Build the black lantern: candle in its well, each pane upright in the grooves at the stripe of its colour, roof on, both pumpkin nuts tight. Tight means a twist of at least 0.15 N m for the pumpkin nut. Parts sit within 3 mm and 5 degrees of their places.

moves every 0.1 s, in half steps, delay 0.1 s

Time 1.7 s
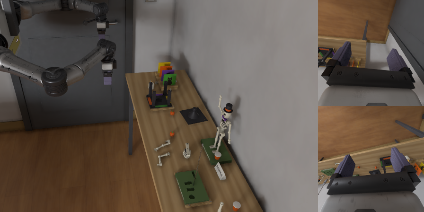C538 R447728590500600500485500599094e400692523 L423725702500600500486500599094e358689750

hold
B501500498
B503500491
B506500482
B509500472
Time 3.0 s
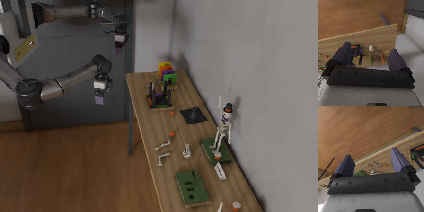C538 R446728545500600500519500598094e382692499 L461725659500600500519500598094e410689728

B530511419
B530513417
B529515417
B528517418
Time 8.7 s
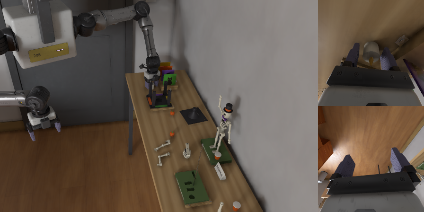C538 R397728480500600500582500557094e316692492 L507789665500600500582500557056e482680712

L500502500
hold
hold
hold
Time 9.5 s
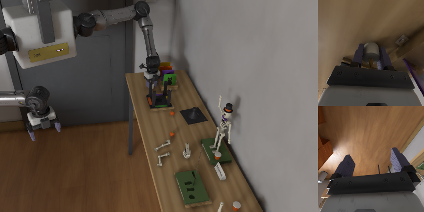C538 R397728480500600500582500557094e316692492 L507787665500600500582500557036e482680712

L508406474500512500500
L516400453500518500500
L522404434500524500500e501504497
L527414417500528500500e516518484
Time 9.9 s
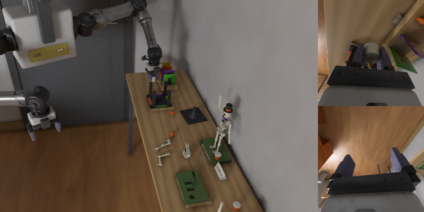C538 R397728480500600500582500557094e316692492 L509768657500600500587500549036e478675717

L531422410500530500500
L531430405500528500500
L531438405500526500500
L527460417500518500500
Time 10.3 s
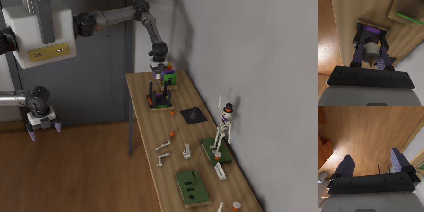C538 R397728480500600500582500557094e316692492 L516752638500600500596500529036e483679711

L521482436500510500500
L511508463
L504524486
L501526497
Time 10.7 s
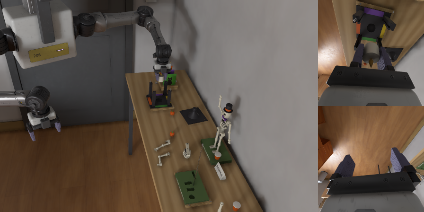C538 R397728480500600500582500557094e316692492 L520749627500600500597500523036e490684701

L500520500
L500510500
hold
hold
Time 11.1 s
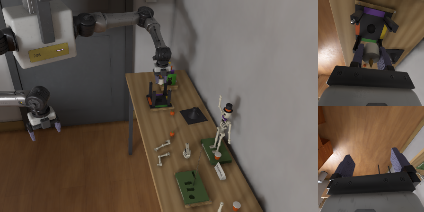C538 R397728480500600500582500557094e316692492 L520753627500600500597500523036e491685700

hold
L500500500
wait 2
L500518500
L501540502
L501566502
L502584499
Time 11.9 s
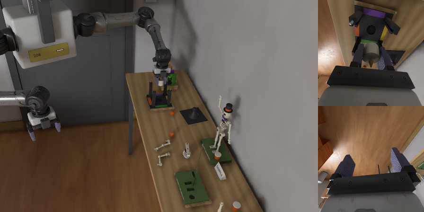C538 R397728480500600500582500557094e316692492 L520757627500600500597500523036e491686699

L500594500
L500594500
L500580500
L500562500
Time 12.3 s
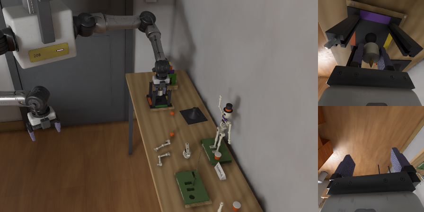C538 R397728480500600500582500557094e316692492 L520776627500600500597500523036e493691694

L500540500
L500524500
L500514500
L500510500
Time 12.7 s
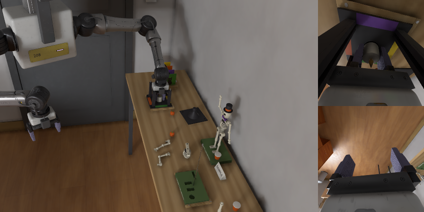C538 R397728480500600500582500557094e316692492 L520786627500600500597500523036e494695690

L500506500
hold
L500502500
hold
L500502500500500500512
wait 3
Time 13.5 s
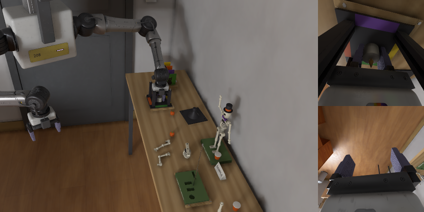C538 R397728480500600500582500557094e316692492 L520787627500600500597500523036e495696690

hold
hold
hold
hold
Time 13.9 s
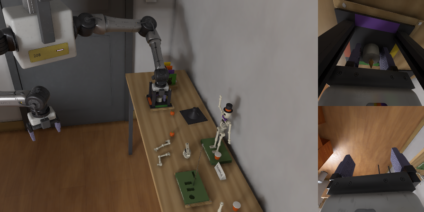C538 R397728480500600500582500557094e316692492 L520788627500600500597500523048e495696690

L500496500
L500480500
L500458500500500500478
L502426499
L503398501500492500500
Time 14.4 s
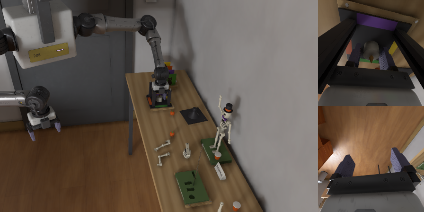C538 R397728480500600500582500557094e316692492 L520783627500600500597500523048e494694691

L503388508500470500500
L505392515500446500500
L511406526501430502500
L515424537501426502500
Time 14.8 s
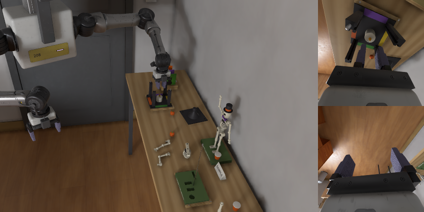C538 R397728480500600500582500557094e316692492 L520761628501600500590499543026e491686699

L523450556500424500500
L530474572500422500500e472480543
L533496580500422500500e472486541
L533508580500424500500e473488534
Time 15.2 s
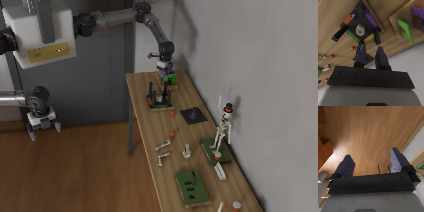C538 R397728480500600500582500557094e316693492 L525749640500600500554500584026e486680707

L533516580500424500500
L534520582500426500500
L532532578500438500500
L527544569500454500500
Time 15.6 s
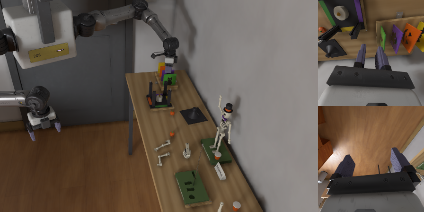C538 R397728480500600500582500557094e316693492 L532752657500600500500500600026e481678714

L518544542500474500500
L508534516500490500500
L501520502
hold
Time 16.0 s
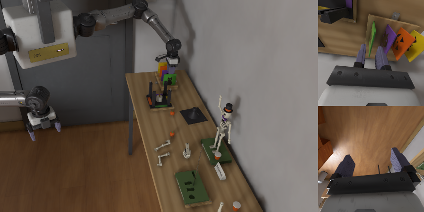C538 R397728480500600500582500557094e316693492 L536760667500600500477500597026e480678714

hold
hold
hold
L500512500
L501528502
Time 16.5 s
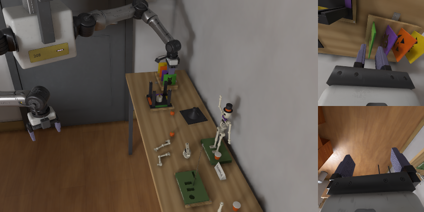C538 R397728480500600500582500557094e316693492 L536761667500600500477500597026e481678714

L498544501
L500552500
L500542500
L500528500502500499474
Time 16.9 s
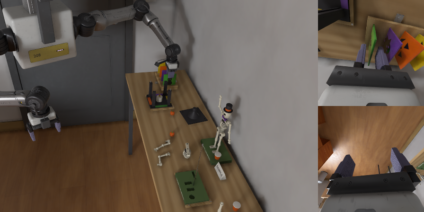C538 R397728480500600500582500557094e316693492 L536770667500600500477500597026e483680711

L500514500
L500508500500500500500
hold
hold
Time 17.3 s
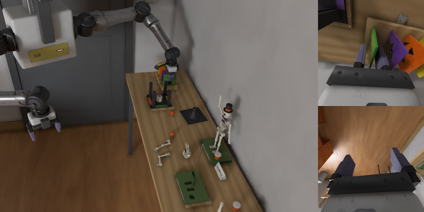C538 R397728480500600500582500557094e316693492 L536774667500600500477500597026e484681709

hold
hold
hold
L500482500
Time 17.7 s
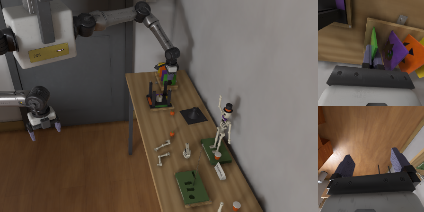C538 R397728480500600500582500557094e316693492 L536774667500600500477500597003e484681709

L500462500
L500436500
L498418494e477482527
L494404475e479488524
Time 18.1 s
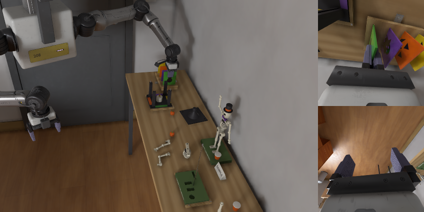C538 R397728480500600500582500557094e316693492 L536766667500600500477500597003e482679712

L488400451
L482410426
L475428407
L472446391
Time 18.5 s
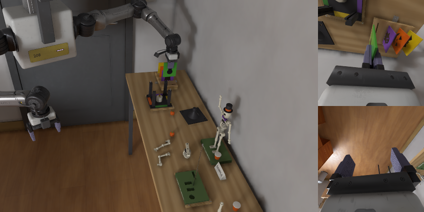C538 R397728480500600500582500557094e316692492 L534746657500600500477500597003e480677715

L470458386
L470466386
L468474386
L472488398
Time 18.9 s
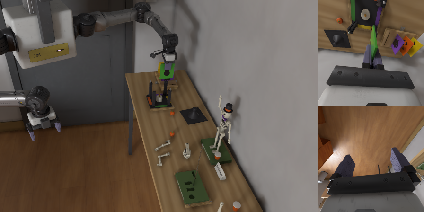C538 R397728480500600500582500557094e316692492 L527736634500600500477500597003e488681705

L478502415
L485518450
L493528479
L499530496
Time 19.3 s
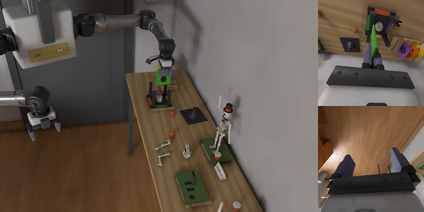C538 R397728480500600500582500557094e316692492 L523736616500600500477500597003e494686693

L500520500
L500510500
L501504502
hold
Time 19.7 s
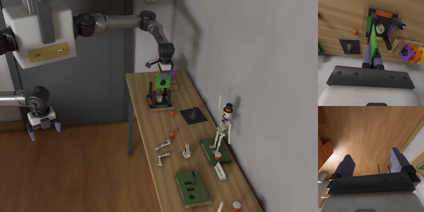C538 R397728480500600500582500557094e316692492 L522740615500600500477500597003e495687692

hold
hold
L500514500
L501526502
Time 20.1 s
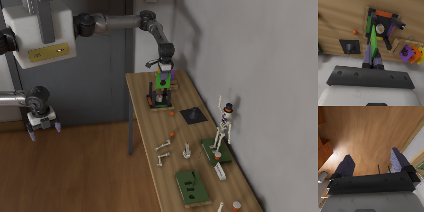C538 R397728480500600500582500557094e316692492 L522741616500600500477500597003e495687692

L501526502
L500516500
L500510500
L500508500
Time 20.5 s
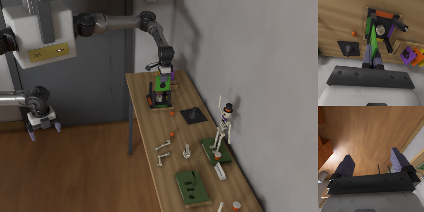C538 R397728480500600500582500557094e316692492 L522746616500600500477500597003e495688692

L500506500
hold
hold
hold
L500520500
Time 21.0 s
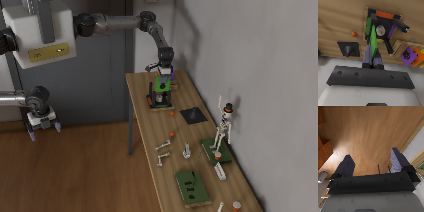C538 R397728480500600500582500557094e316692492 L522747616500600500477500597003e495688692

L500544500
L500566500
L500578500
L500582500e507512483
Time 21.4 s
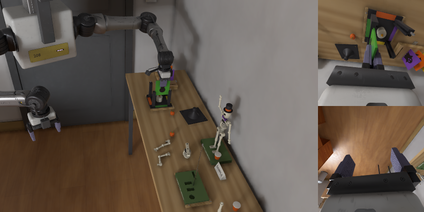C538 R397728480500600500582500557094e316692492 L522755616500600500477500597003e495690690

L500576500e505514484
L502552499
L500534500
L500514500
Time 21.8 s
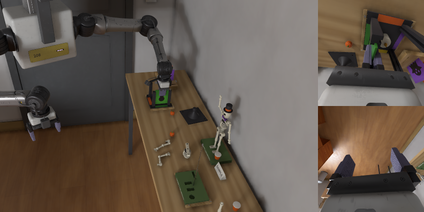C538 R397728480500600500582500557094e316692492 L522770616500600500477500597003e496694687

hold
hold
L500502500500500500513
hold
hold
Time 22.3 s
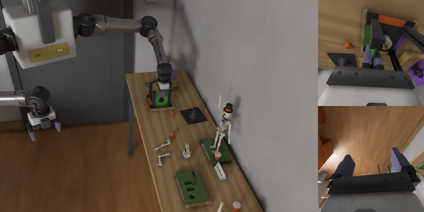C538 R397728480500600500582500557094e316692492 L523772616500600500477500597003e496694686

hold
hold
hold
L500488500
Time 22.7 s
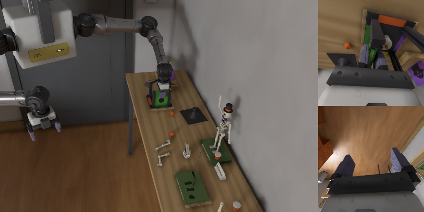C538 R397728480500600500582500557094e316692492 L523772616500600500477500597016e496694686

L500470500
L501448502500500500510
L501430504
L505430528
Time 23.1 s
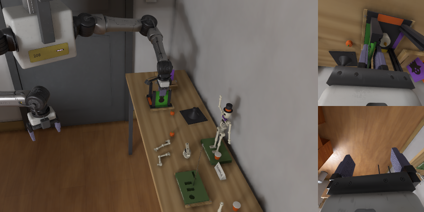C538 R397728480500600500582500557094e316692492 L522766616500600500477500597016e496693688

L511448566
L517468600
L519482618
L523490625
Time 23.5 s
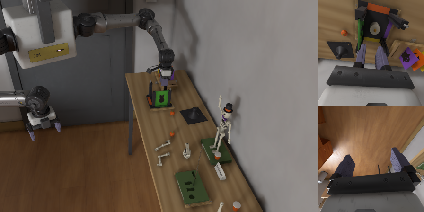C538 R397728480500600500582500557094e316692492 L525755628500600500478500597026e491686699

L524496627
L522502628e451466561
L522506628
L521514619
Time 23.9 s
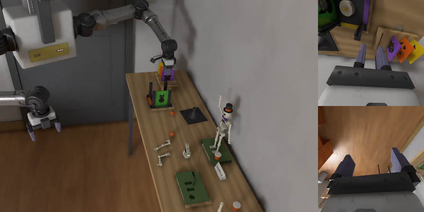C538 R397728480500600500582500557094e316692492 L529753655500600500478500597026e481677713

L519522606
L513530576
L506534538
L502526512
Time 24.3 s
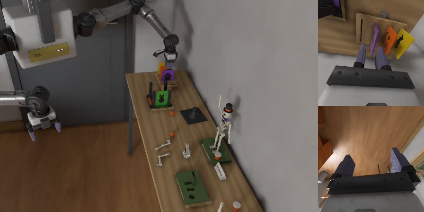C538 R397728480500600500582500557094e316692492 L533758678500600500478500597026e475673719

hold
L500502500
hold
hold
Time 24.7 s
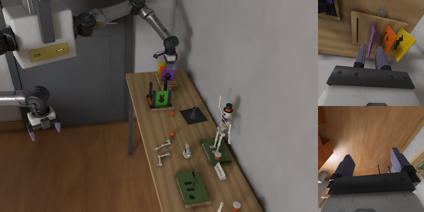C538 R397728480500600500582500557094e316692492 L533761679500600500478500597026e475673719

hold
L502514499
L502528499
L500542500
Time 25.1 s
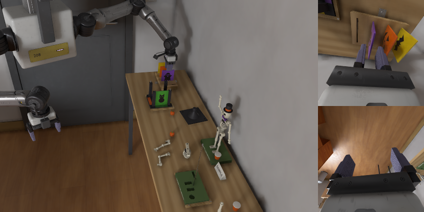C538 R397728480500600500582500557094e316692492 L534763679500600500478500597026e476674718

L501550502
L500544500
L500530500500500500474
L500516500
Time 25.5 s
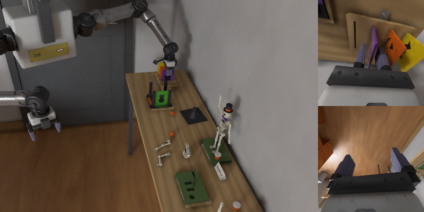C538 R397728480500600500582500557094e316692492 L534772679500600500478500597026e479676715

hold
hold
L500500500
hold
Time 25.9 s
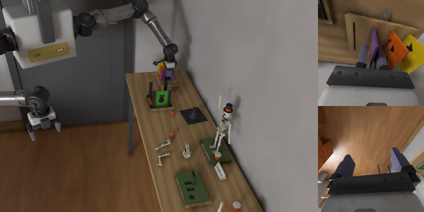C538 R397728480500600500582500557094e316692492 L534774679500600500478500597016e480677714

hold
hold
L500482500
L500462500
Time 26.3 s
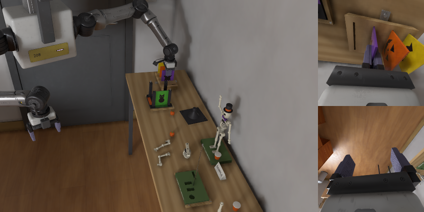C538 R397728480500600500582500557094e316692492 L533774679500600500478500597003e480677714

L499440498
L496424489
L485416461e479488520
L473416431
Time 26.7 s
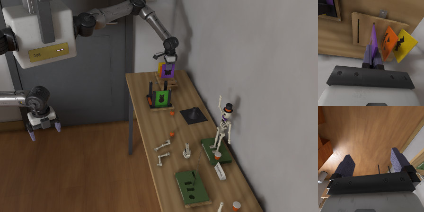C538 R397728480500600500582500557094e316692492 L533760677500600500477500597003e476673718

L464422411
L461426403
L459432398
L460440400
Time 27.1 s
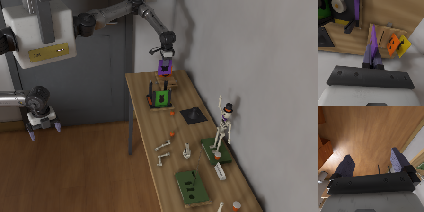C538 R397728480500600500582500557094e316692492 L525743658500600500477500597003e475672719

L463456407
L468476422
L480504452
L491524480
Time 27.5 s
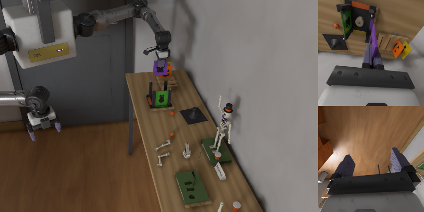C538 R397728480500600500582500557094e316692492 L518735640500600500478500597003e481676713

L498528494
L500520500
L500512500
hold
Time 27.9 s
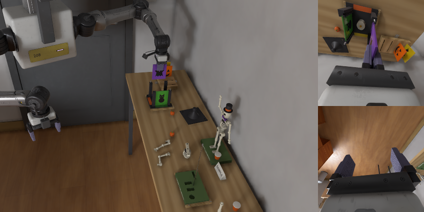C538 R397728480500600500582500557094e316692492 L517740639500600500477500597003e483677711

hold
hold
hold
L500512500499500498500
L502526499
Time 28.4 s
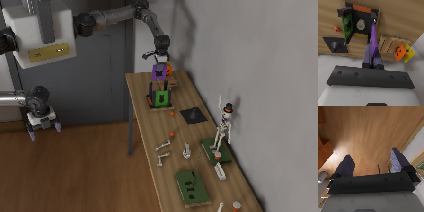C538 R397728480500600500582500557094e316692492 L517741639500600500478500597003e483677711

L500526500
L500516500
L500510500
L500510500
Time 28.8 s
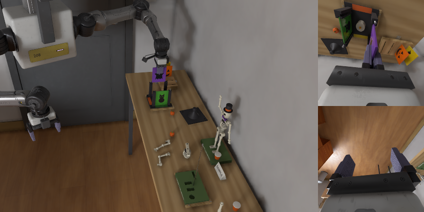C538 R397728480500600500582500557094e316692492 L517745638501600500478500597003e483678710

hold
hold
hold
L502514499
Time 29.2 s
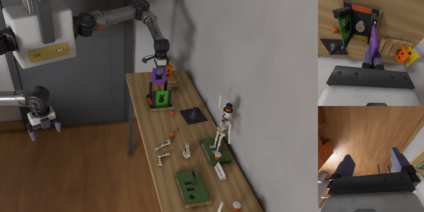C538 R397728480500600500582500557094e316692492 L517746639500600500478500597003e484678710

L500530500
L500548500
L500560500
L500568500
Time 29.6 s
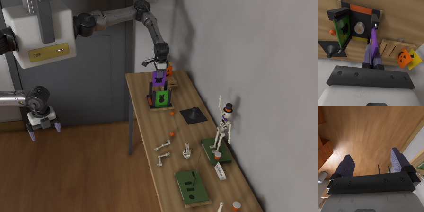C538 R397728480500600500582500557094e316692492 L517754639500600500477500597003e485679709

L500566500
L500560500
L500554500
L500538500
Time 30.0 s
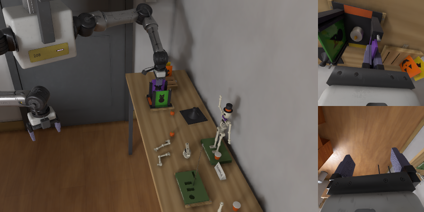C538 R397728480500600500582500557094e316692492 L517768639500600500477500597003e487682705

L500522500
hold
hold
hold
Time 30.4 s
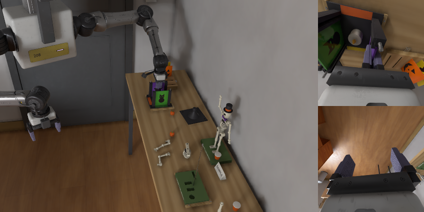C538 R397728480500600500582500557094e316692492 L517772639500600500478500597003e489684703

L500502500500500500513
hold
hold
hold
hold
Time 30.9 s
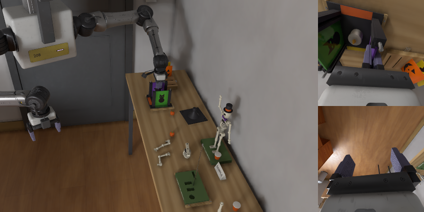C538 R397728480500600500582500557094e316692492 L517772639500600500477500597008e489684703

hold
L500490500
L500474500
L500454500500500500510
